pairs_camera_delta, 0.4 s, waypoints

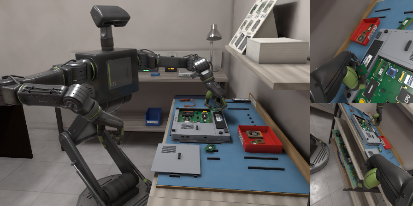R -152 143 895, 4 95 32, 85 -19 49, 19, tips 15 24 124, 15 71 126, 6 44 74, -10 41 66, -22 39 59. L 283 35 1193, -6 94 34, -79 -25 55, 19, tips 17 -23 107, 17 -68 108, 6 -45 63, -10 -42 56, -22 -42 51. Base. Camera 485, -3 -95 -31

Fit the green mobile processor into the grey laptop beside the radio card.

R: position x=+0 y=+0 z=+0 grip=+1 thumb thumb_x=+0 thumb_y=+0 thumb_z=+0 index index_x=+0 index_y=+0 index_z=+0 middle middle_x=+0 middle_y=+0 middle_z=+0 ring ring_x=+0 ring_y=+0 ring_z=+0 little little_x=+1 little_y=+1 little_z=-1 | L: position x=-95 y=-3 z=+8 rotation rx=+4.4 ry=-21.6 rz=-4.2 grip=-15 thumb thumb_x=+1 thumb_y=-13 thumb_z=-5 index index_x=+2 index_y=+14 index_z=-6 middle middle_x=+0 middle_y=+1 middle_z=+0 ring ring_x=+0 ring_y=+0 ring_z=+0 little little_x=+0 little_y=+0 little_z=+0 | base forward=+0 left=+0 turn_left=+0.0
